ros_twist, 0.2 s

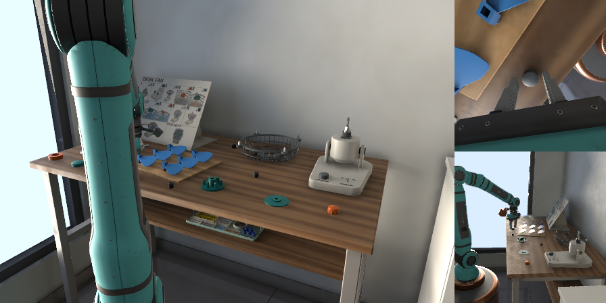R 490 158 24, -1 0 -100, -92 -40 1, 44. Base. Camera -497 -293 441, 94 14 -32, 14 -99 0

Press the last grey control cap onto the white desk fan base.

twist: {linear: {x: 0.000, y: 0.001, z: -0.003}, angular: {x: 0.00, y: 0.00, z: 0.00}}
gripper: {position: 0.044}
cmd_vel: {linear: {x: 0.000, y: 0.000}, angular: {z: 0.00}}
